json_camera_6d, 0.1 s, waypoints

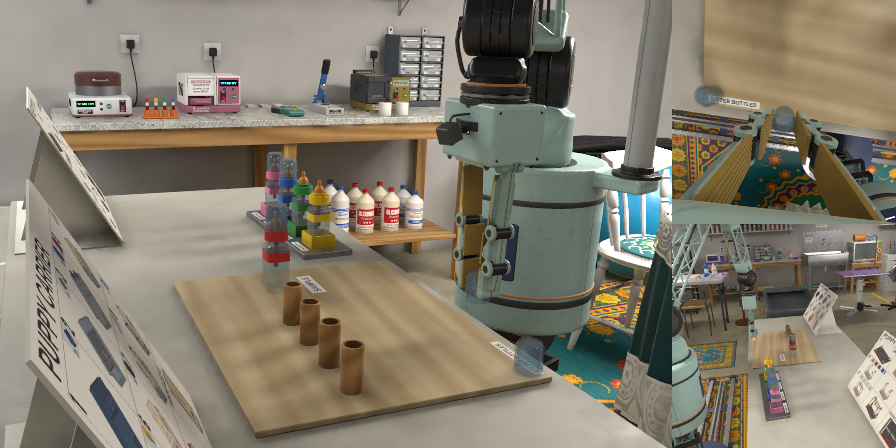R 200 71 1009, -3 97 26, -39 -25 89, 34. Base. Camera 418, 3 -96 -26
{"arm": {"position": [0.200, 0.071, 1.009], "rotation": [-0.919, 0.076, -0.386, -0.392, -0.247, 0.886], "gripper": 0.034}, "base": [0.000, 0.000, 0.000]}

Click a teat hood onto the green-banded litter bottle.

{"arm": {"position": [0.172, 0.037, 1.044], "rotation": [-0.922, 0.077, -0.380, -0.386, -0.260, 0.885], "gripper": 0.000}, "base": [0.000, 0.000, 0.000]}
